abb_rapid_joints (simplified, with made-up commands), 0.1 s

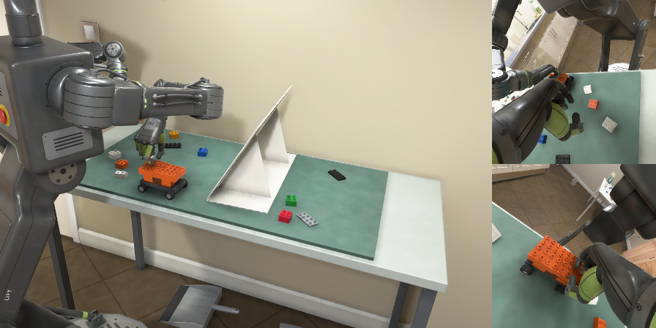R joints 78 1 -98 77 110 -101 -124, 339 21 94, 0 -1 -100, -92 -40 0, 8, tips 18 30 107, 18 63 108, 7 44 72, -10 40 64, -21 39 58. L joints 62 66 -65 108 115 -84 -76, 354 244 170, -1 1 -100, 43 90 0, 12, tips 18 -28 106, 18 -66 107, 7 -44 74, -10 -40 66, -21 -39 60. Torso joints 459. Base. Camera -325 -977 693, 65 61 -45, 69 -72 4
T_ROB_R: MoveAbsJ [77.8,0.6,-98.2,77.5,109.6,-101.0,-124.4], v10, fine, tool0;
T_ROB_R: g_MoveTo 7.9;
T_ROB_R: Set_thumb [17.8,30.5,106.7];
T_ROB_R: Set_index [17.8,63.1,107.6];
T_ROB_R: Set_middle [6.7,43.6,71.5];
T_ROB_R: Set_ring [-9.8,40.2,63.6];
T_ROB_R: Set_little [-21.1,38.7,57.8];
T_ROB_L: MoveAbsJ [61.9,65.7,-64.6,108.3,114.9,-84.2,-76.4], v10, fine, tool0;
T_ROB_L: g_MoveTo 11.7;
T_ROB_L: Set_thumb [17.6,-28.0,106.4];
T_ROB_L: Set_index [18.0,-65.5,107.4];
T_ROB_L: Set_middle [6.5,-43.9,73.7];
T_ROB_L: Set_ring [-9.5,-40.3,65.6];
T_ROB_L: Set_little [-21.1,-38.8,59.7];
Set_torso [459.4];
Set_base [0.0,0.0,0.0];

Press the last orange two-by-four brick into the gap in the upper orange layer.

T_ROB_R: MoveAbsJ [77.8,1.6,-98.2,78.4,109.4,-101.0,-124.6], v50, fine, tool0;
T_ROB_R: g_MoveTo 3.5;
T_ROB_R: Set_thumb [17.8,33.3,106.7];
T_ROB_R: Set_index [18.4,58.6,107.6];
T_ROB_R: Set_middle [6.6,43.2,74.2];
T_ROB_R: Set_ring [-9.9,39.7,66.6];
T_ROB_R: Set_little [-20.8,38.6,59.9];
T_ROB_L: g_MoveTo 12.0;
T_ROB_L: Set_thumb [17.7,-27.9,106.4];
T_ROB_L: Set_index [18.1,-65.6,107.3];
T_ROB_L: Set_middle [6.5,-43.9,73.8];
T_ROB_L: Set_ring [-9.6,-40.4,65.1];
T_ROB_L: Set_little [-20.8,-38.7,59.7];
Set_base [0.0,-0.2,0.0];
